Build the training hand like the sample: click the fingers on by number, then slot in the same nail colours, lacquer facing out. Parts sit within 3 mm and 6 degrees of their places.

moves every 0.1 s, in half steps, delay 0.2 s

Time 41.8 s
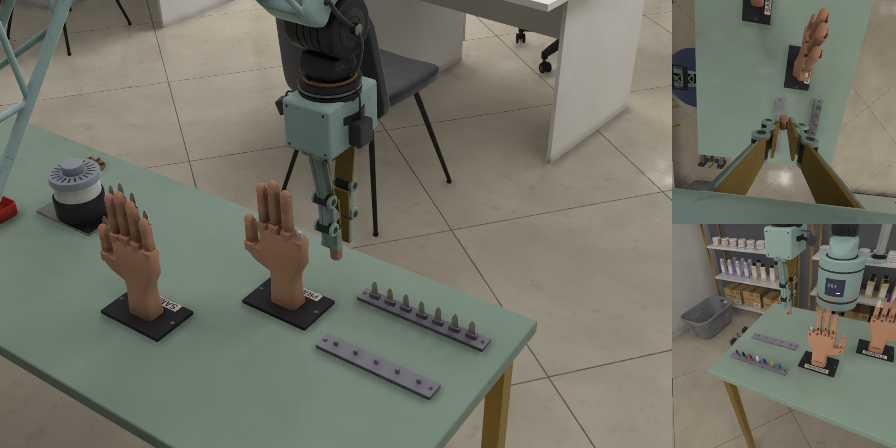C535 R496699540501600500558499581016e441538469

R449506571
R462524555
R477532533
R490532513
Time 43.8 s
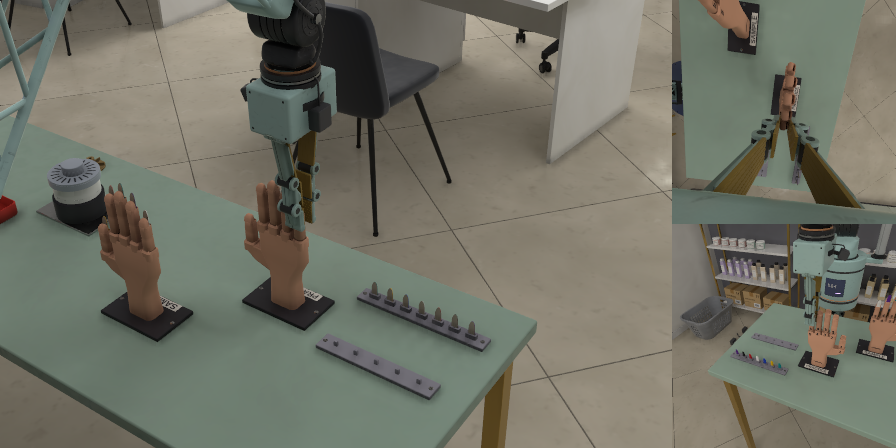C535 R482706559500600500558500581016e436544483

R500522500
R500510500
R500500500
R498498500
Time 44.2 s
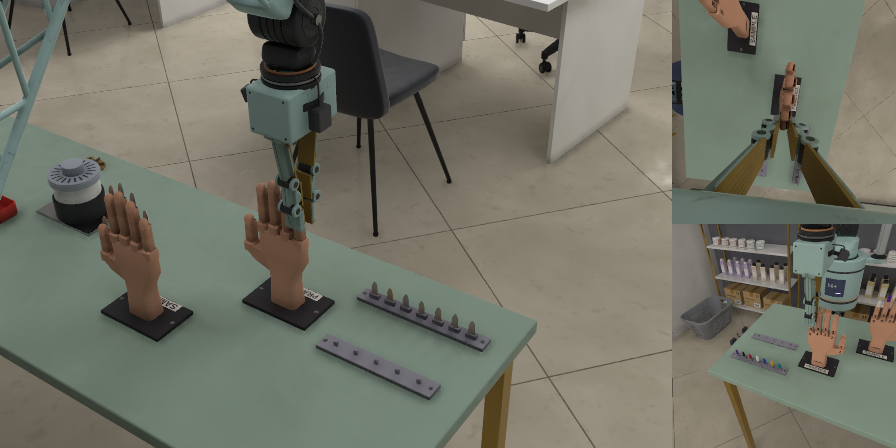C535 R482706559500600500558500582016e436544483

hold
hold
R500496500500500502516
hold
R500496500500500500500
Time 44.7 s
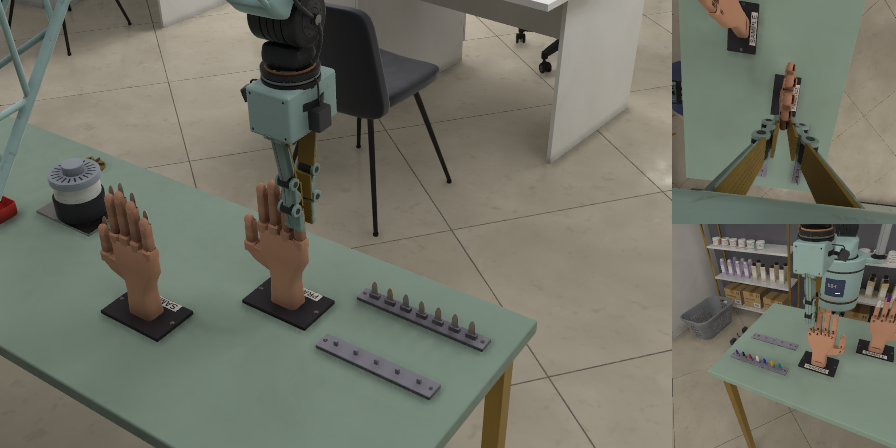C535 R482706559500600500558500581016e436544483

hold
R500500500
hold
hold
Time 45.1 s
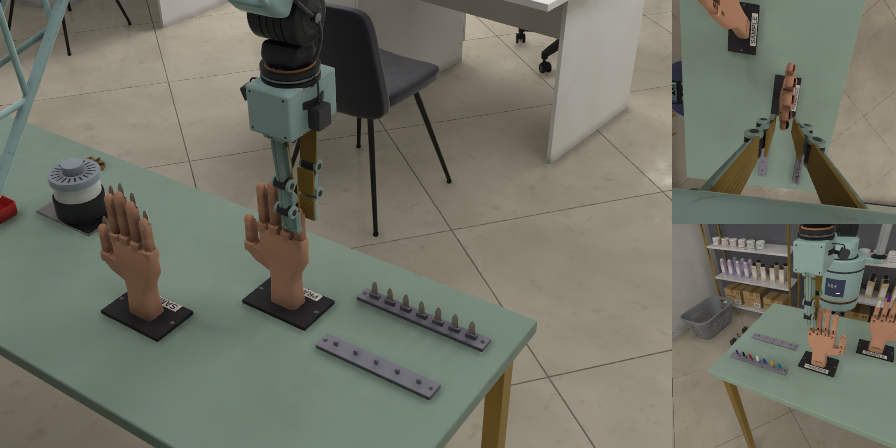C535 R482705560500600500558500581032e436544483

hold
R500482500
R500464500
R504448499
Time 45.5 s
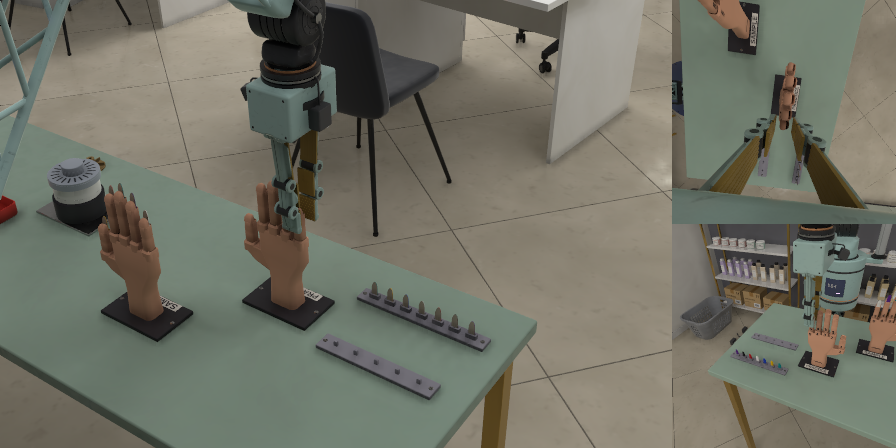C535 R482705559500600500558500581032e436544483

R514450498
R541460494
R567480488
R589506487
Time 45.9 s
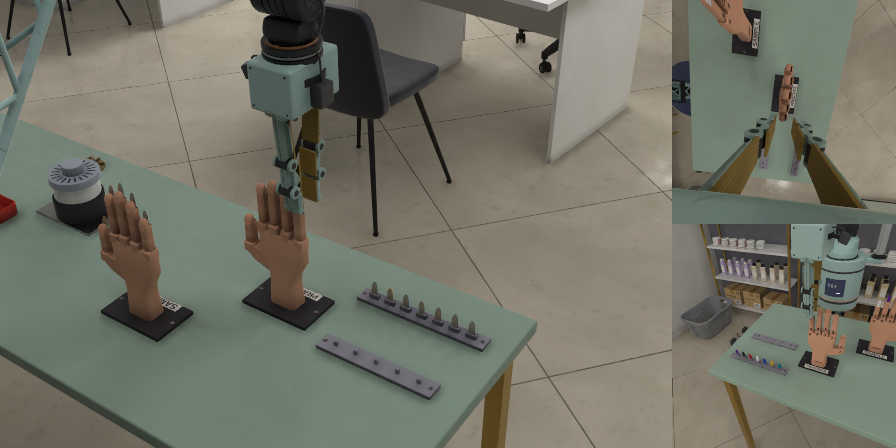C535 R484695559500600500558499581032e434540478

R599524484
R599540484
R595554486
R587564487
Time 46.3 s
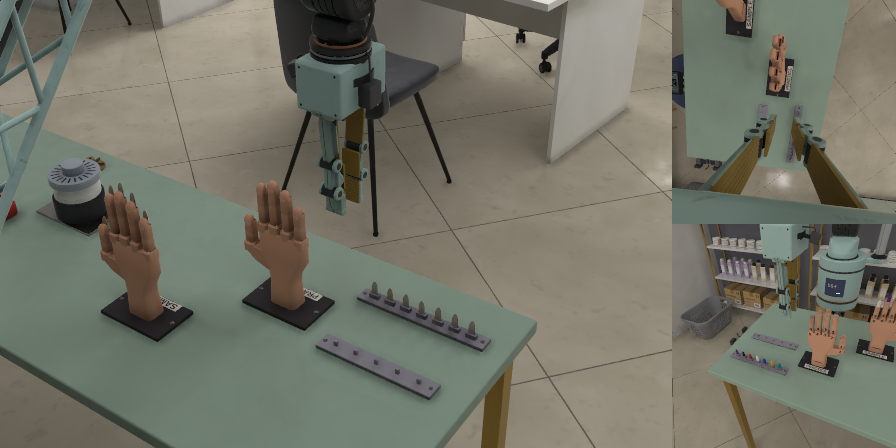C535 R503696556499600500558501581032e444544478

R583572488
R572580488
R562588489
R552598491
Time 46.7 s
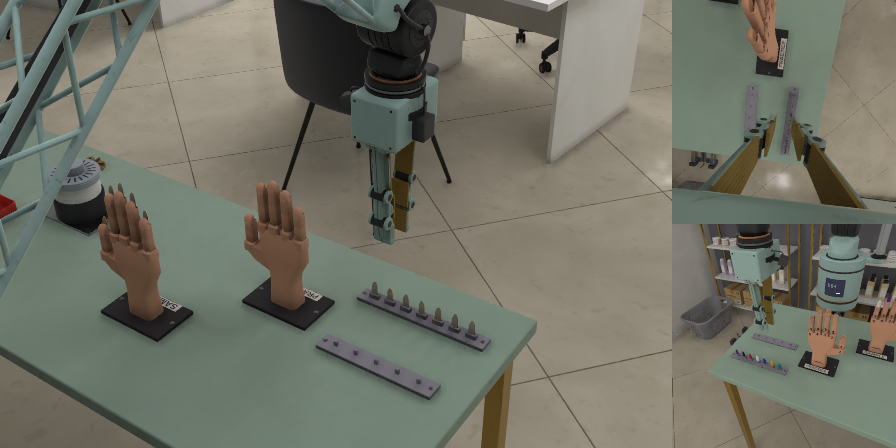C535 R521710553498600500558501581032e458555481

R541602494
R527600498
R514590498
R506568499
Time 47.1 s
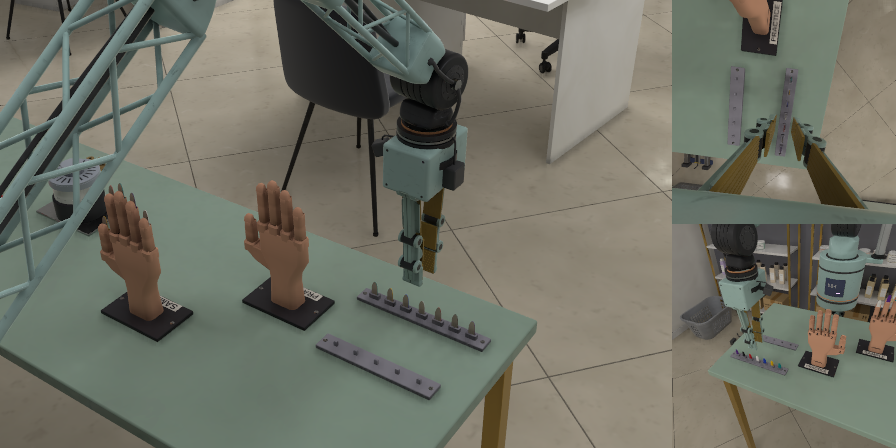C535 R532730552498600499558501581032e470568486

R502548498
R500524500
R498514500
hold
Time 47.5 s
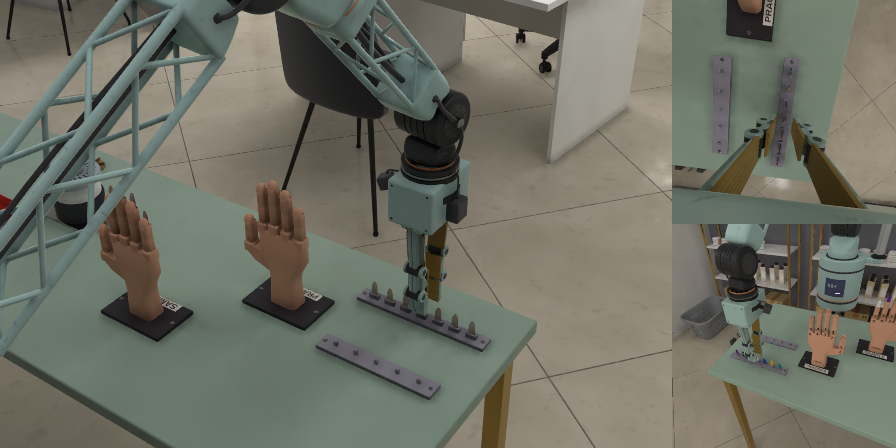C535 R533743551499600500558501581032e475576490

hold
hold
R500500500500500500468
hold
R498500498
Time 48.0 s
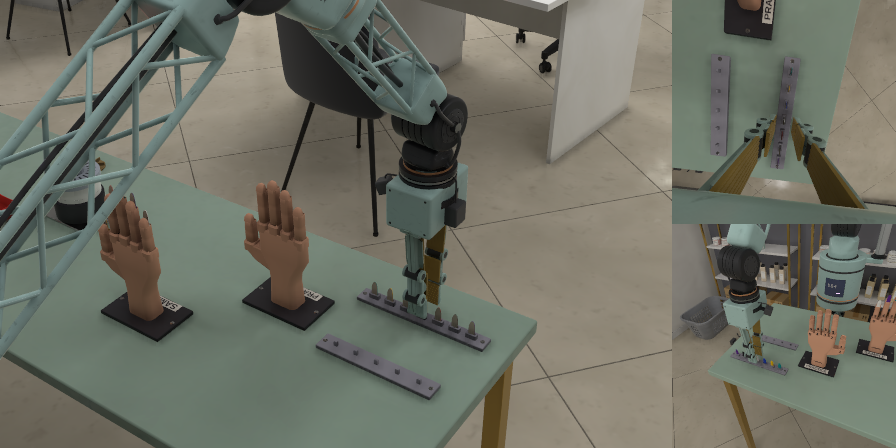C535 R533745551500600500558500581032e475577491

hold
R500500500
hold
hold
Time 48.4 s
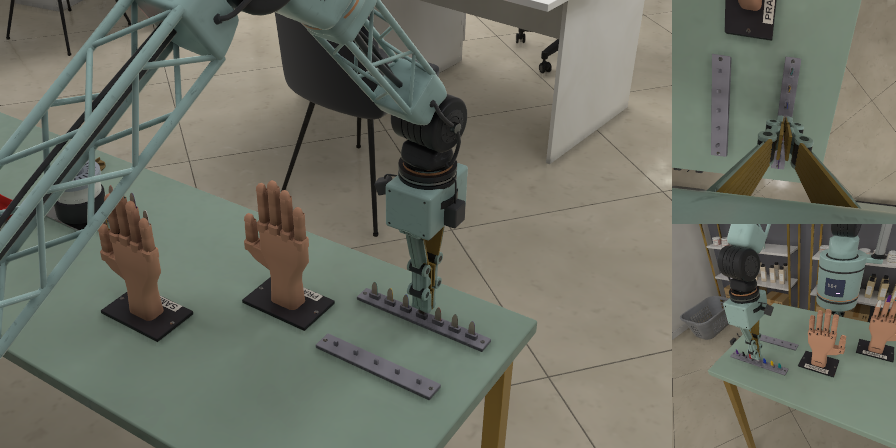C535 R533745551500600500558500581001e475577491

hold
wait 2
R500486500
R500468500
R500440500
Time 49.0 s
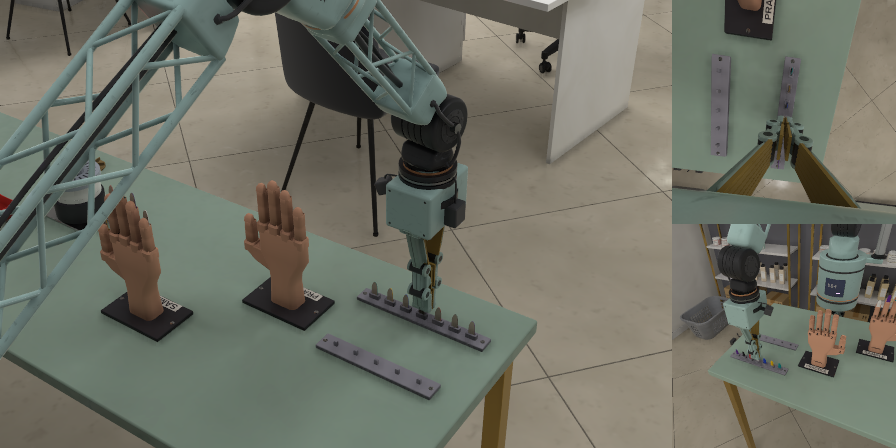C535 R533745551500600500558500581001e475577491

R500420500
R498402500
R496396501
R488394502
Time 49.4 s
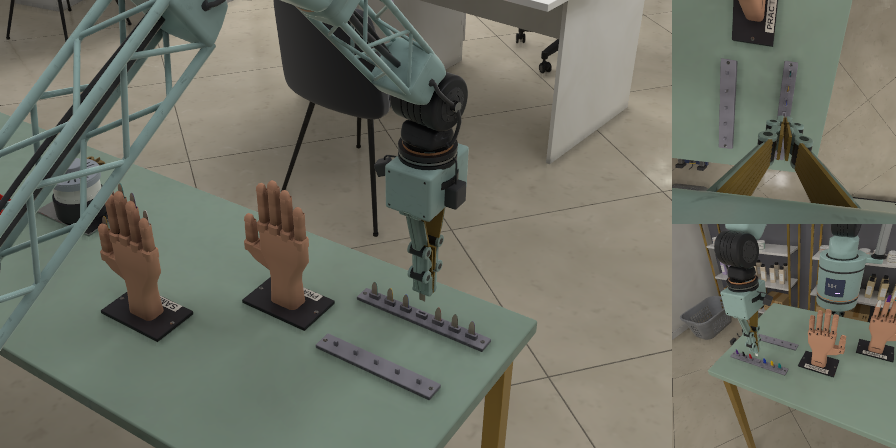C535 R533733551500600500558499581001e472570487

R477396503
R465400507
R452404509
R437416513
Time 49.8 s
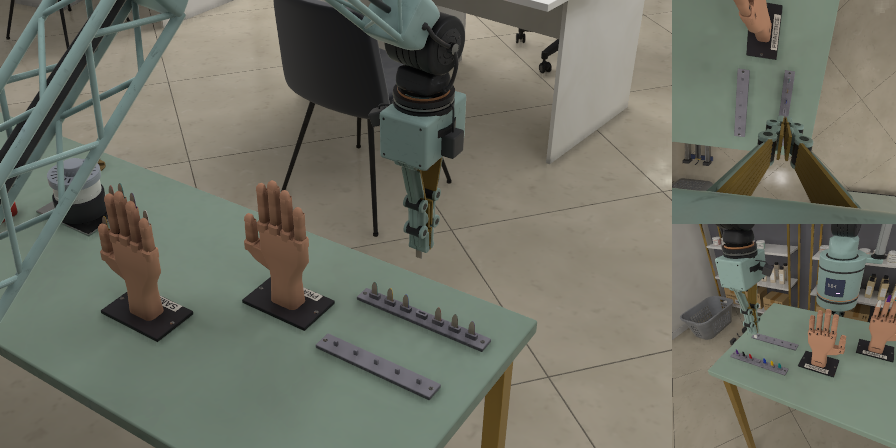C535 R531714551501600501558499581001e464558480

R425426513
R413440515
R404452518
R398470519
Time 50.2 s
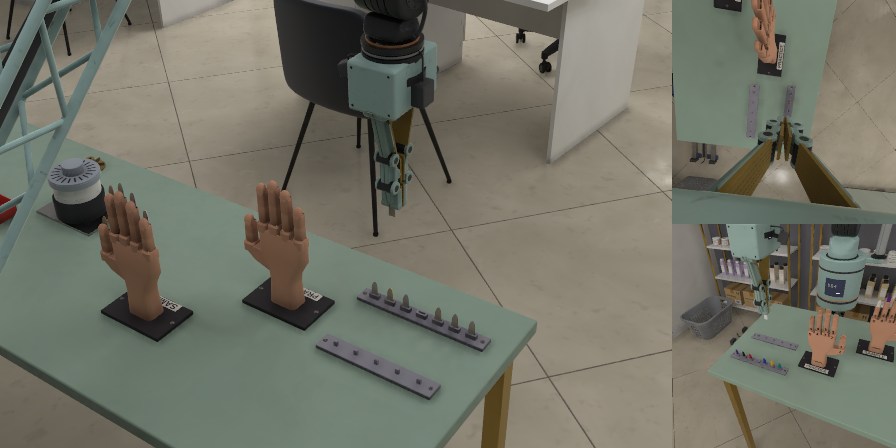C535 R518693554501600501558499581001e452547476

R396486519
R400504518
R411520517
R437530513
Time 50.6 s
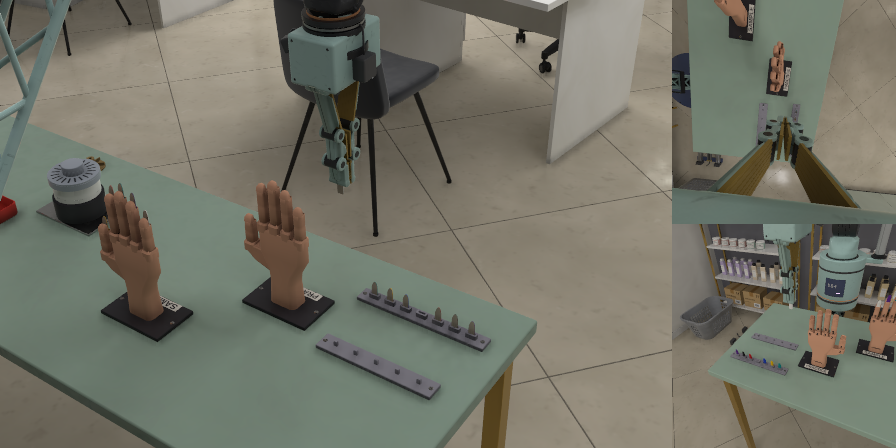C535 R497685558502600500558499581001e438539474

R469534507
R490526502
R498518500
hold
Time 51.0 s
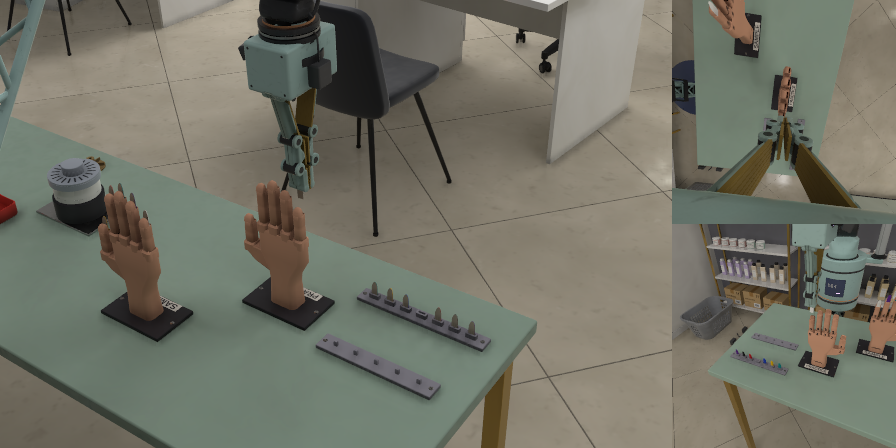C535 R483690560501600500558499581001e432539477

hold
hold
hold
R500502500
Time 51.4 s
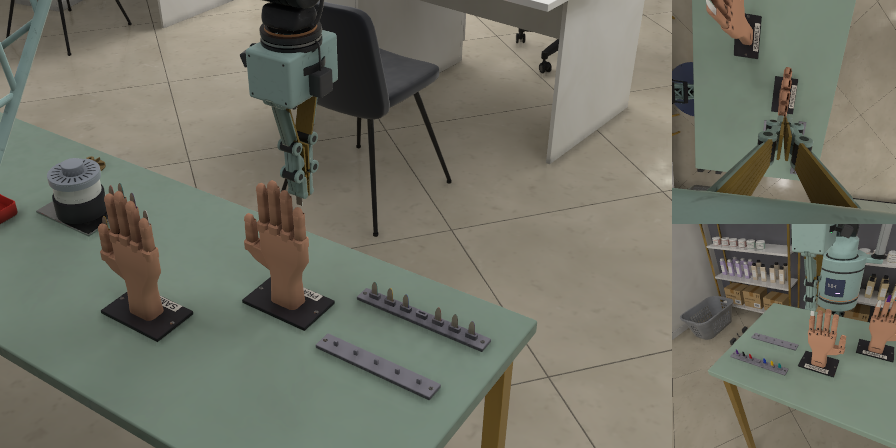C535 R483692560500600500558500581001e433540478

R500504500
R500508500
R500510500
R500512500
R500512500
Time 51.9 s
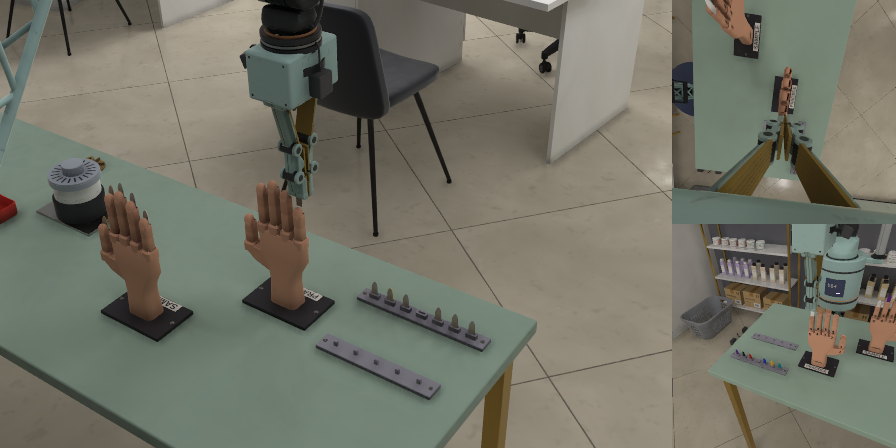C535 R483693560500600500558500581001e433540478

R500512500
R500512498
R500510500
R502510500
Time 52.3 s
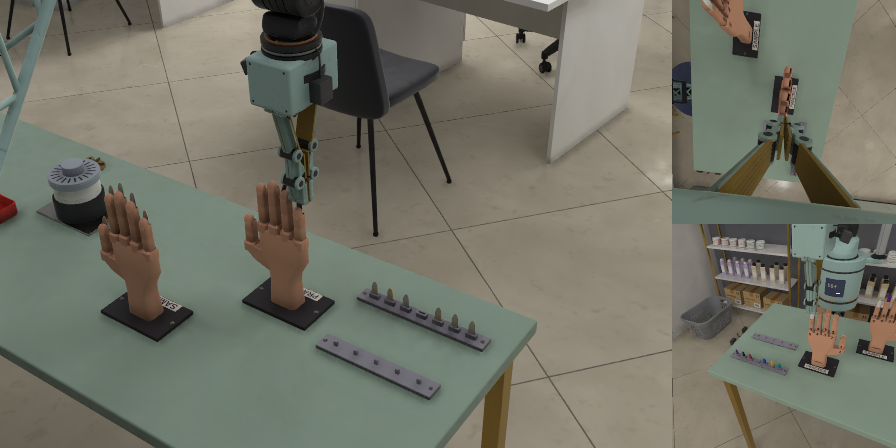C535 R483696560500600500558500581001e434541479

R500510500
hold
R500502500
hold
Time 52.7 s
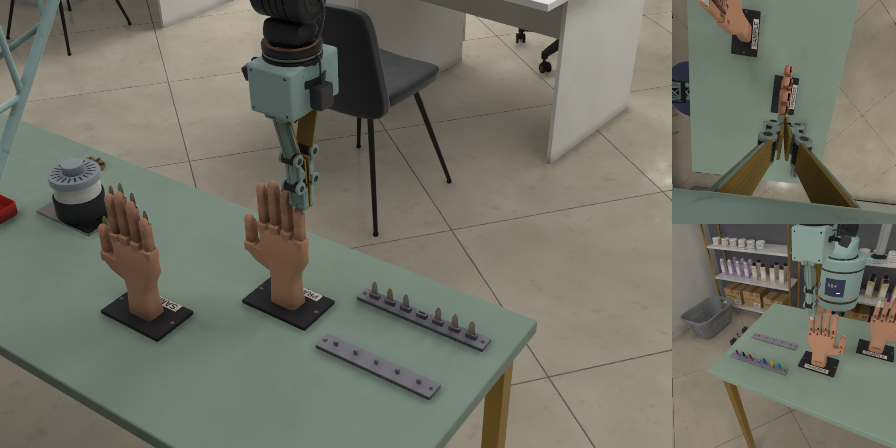C535 R483698560500600500558500581001e435542480

hold
R500502500500500500510
R500502500500500500507
hold
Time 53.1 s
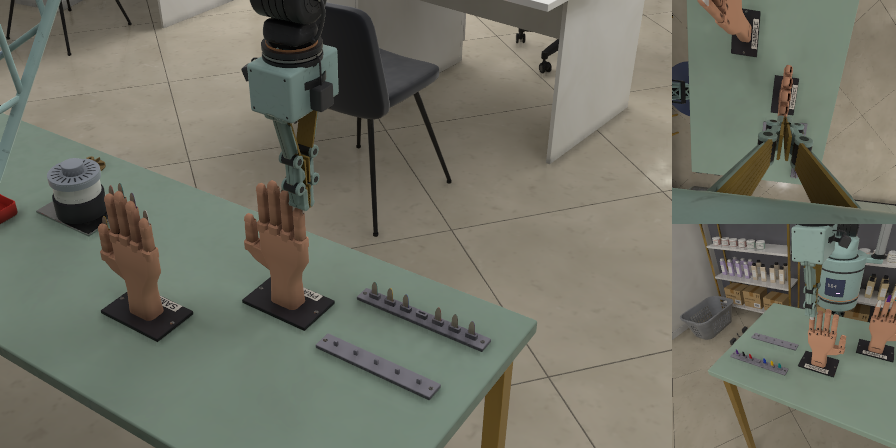C535 R483698560500600500558500581001e435542480

hold
hold
hold
hold
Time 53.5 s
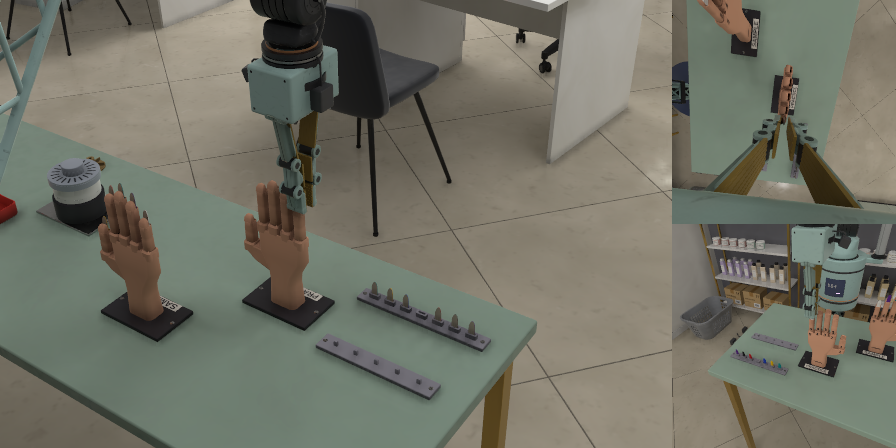C535 R483698560500600500558500581013e435542480

hold
R500484500
R506468499
R528458490
R553464482
R581478474
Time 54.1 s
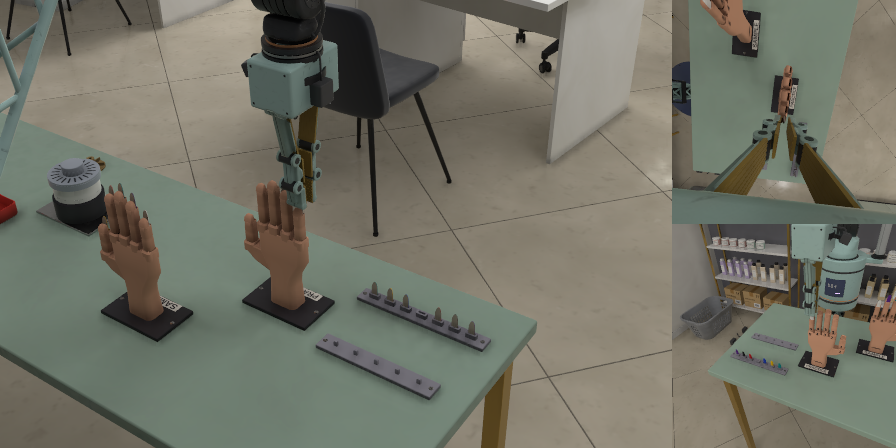C535 R484695560500600500558500581013e434541479

R595490470
R604506467
R604516467
R602526467
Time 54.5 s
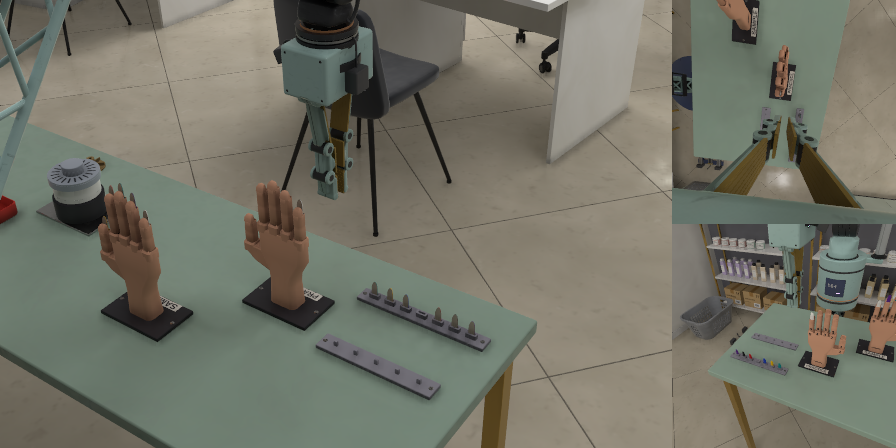C535 R499689555499600500558500582013e441541474

R602534467
R598544468
R593554469
R587564472
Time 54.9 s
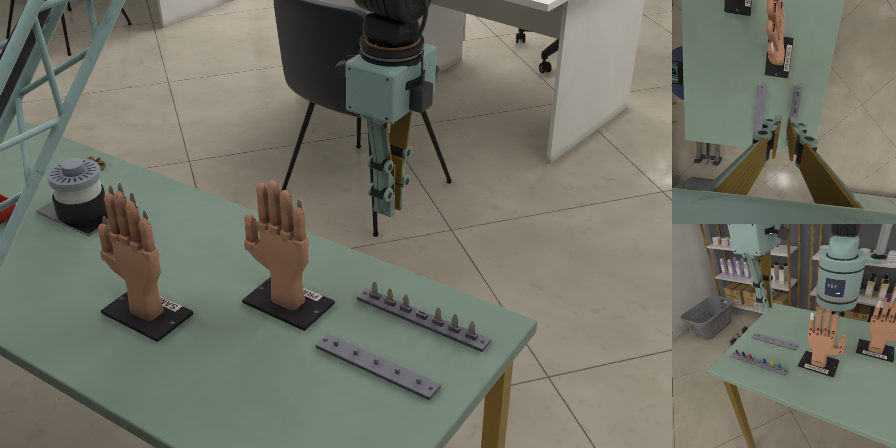C535 R521694548498600500558501582013e455547473

R579572473
R570582476
R561590481
R551598485
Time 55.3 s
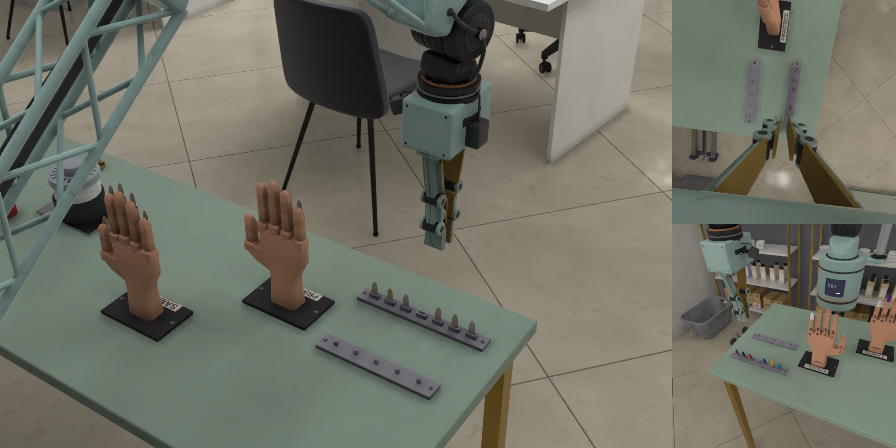C535 R539707542498600500558501581013e469557474

R538602489
R525604492
R513594494
R504572499
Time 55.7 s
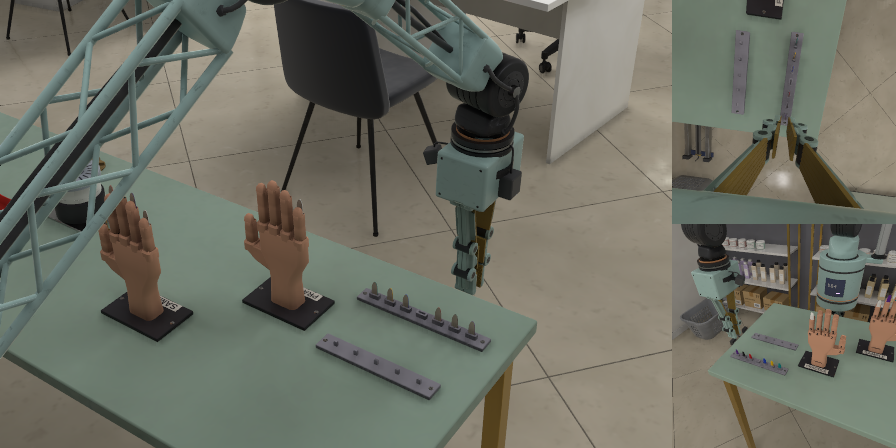C535 R550727538498600500558501581013e481570478

R500550502
R498528502
R498514500
hold
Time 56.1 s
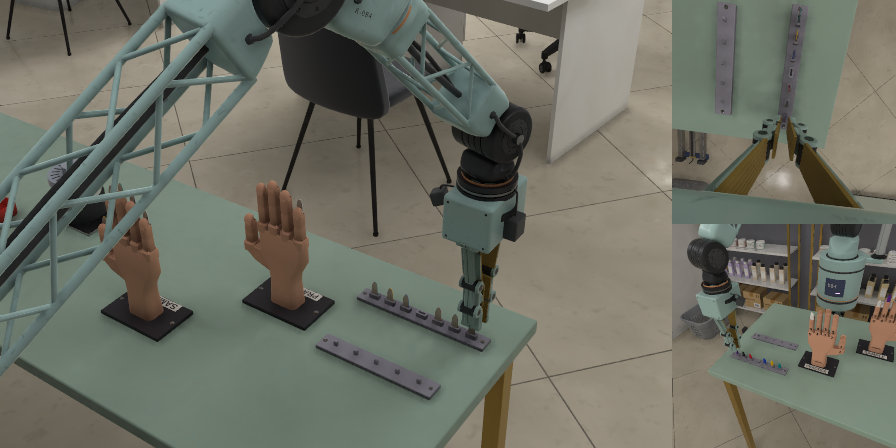C535 R553743537499600500558501581013e486579481

hold
hold
hold
R502502502500500500487
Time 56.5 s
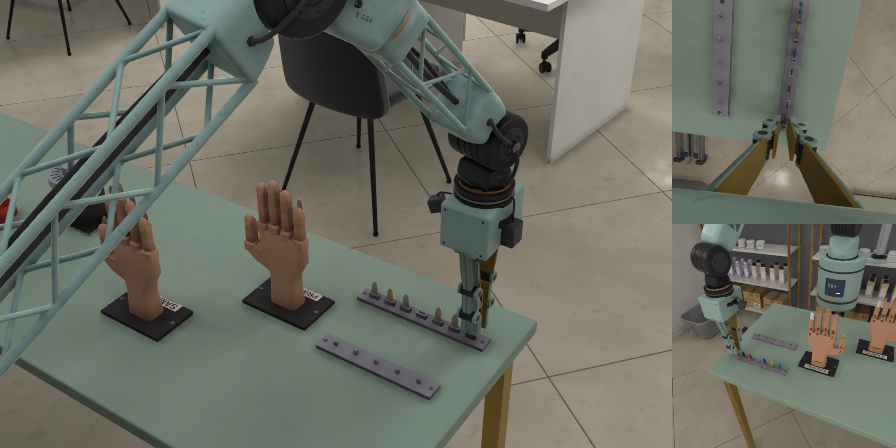C535 R552745537500600500558500581013e486580481

hold
hold
hold
hold
hold
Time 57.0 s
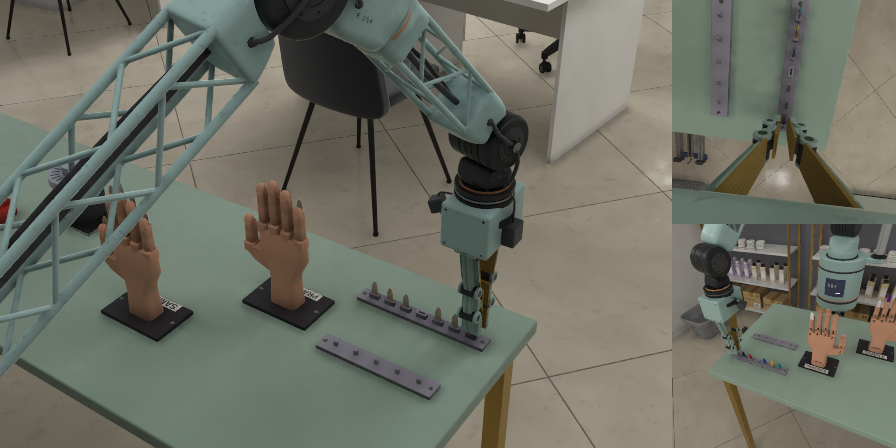C535 R552745537500600500558500581013e486580482

hold
hold
hold
R500486500
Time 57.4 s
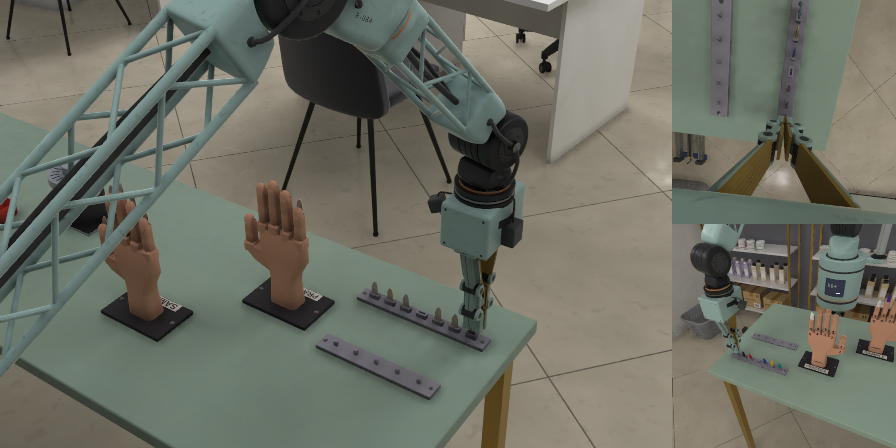C535 R552745537500600500558500581001e486580482

R500468500
R498442502
R495422503
R487406504
R481396505
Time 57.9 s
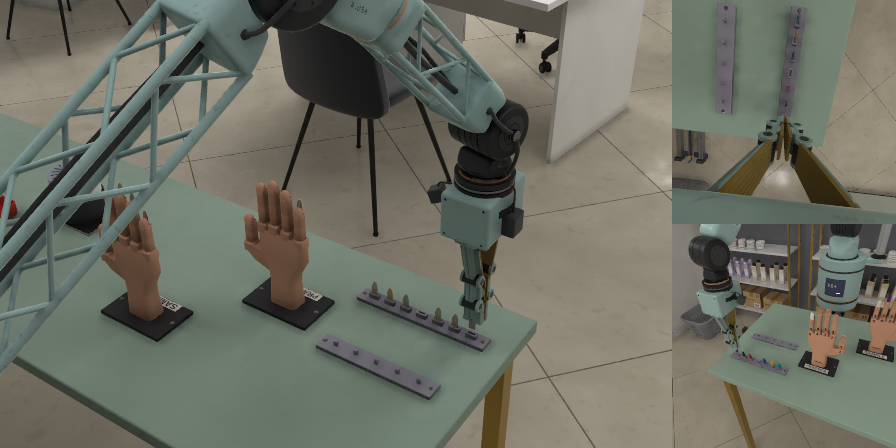C535 R552738538500600500558499581001e484576480

R470396510
R460400512
R449406517
R440410522
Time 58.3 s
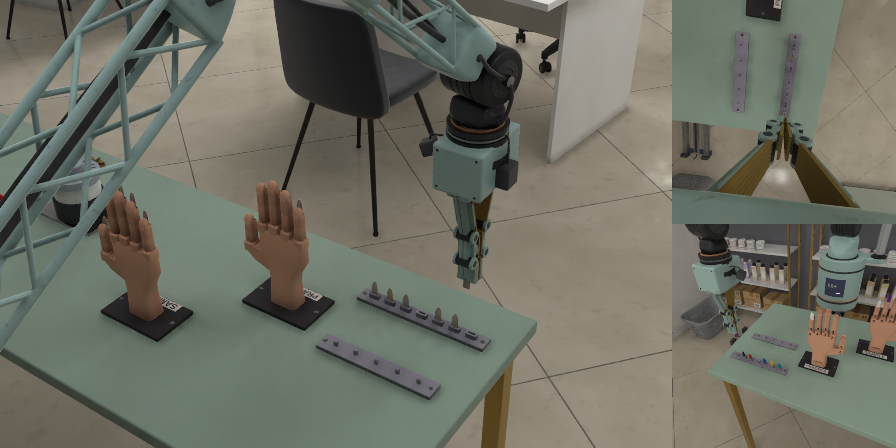C535 R548717539501600501558499582001e476563475

R432418524
R425426527
R419434528
R412440532
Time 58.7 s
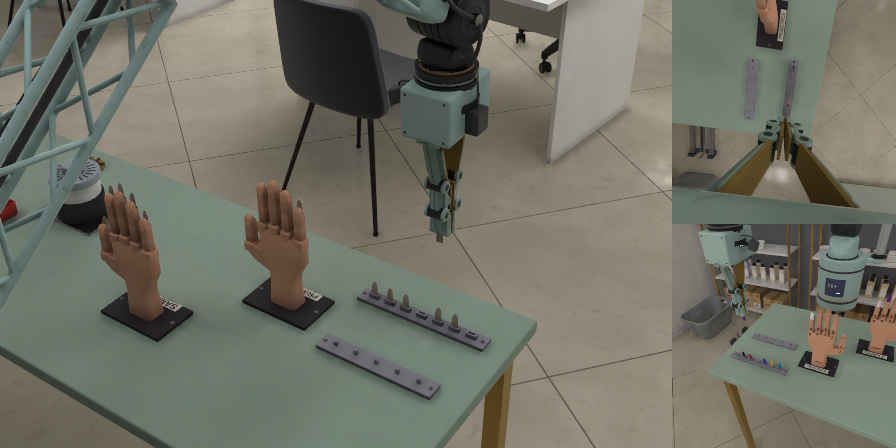C535 R536698543501600501558499581001e463552472

R408450533
R404458534
R402466534
R398474535
